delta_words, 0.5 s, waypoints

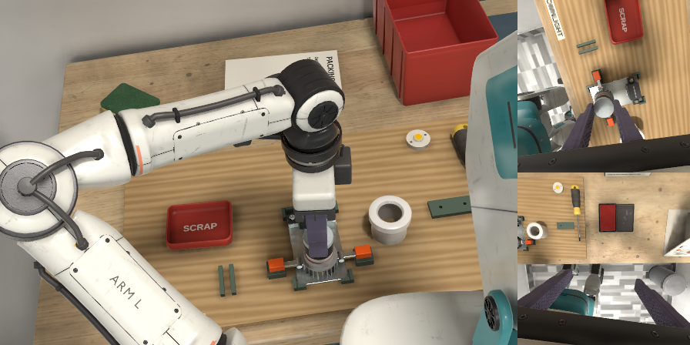R 368 608 494, 0 100 0, 100 0 -6, 128. L -3 778 531, 0 100 0, 2 0 100, 39. Camera 871, -8 77 64, 99 11 0

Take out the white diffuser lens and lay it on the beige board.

R right 0 tipaway 0 L left 51 up 22 away 37 close 10
